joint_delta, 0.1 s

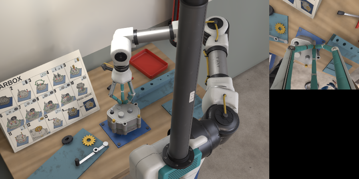R joints 107 42 -108 102 -82 80 -33, 500 -129 120, 0 0 -100, 1 -100 0, 5, tips 0 -9 199, 7 6 200, -8 4 200. Torso joints 321. Base. Camera -408 406 1342, 56 -37 -74, -54 -84 1

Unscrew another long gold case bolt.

R496502513502497509088495t500507497i490491495m511494496 T496 B500500500
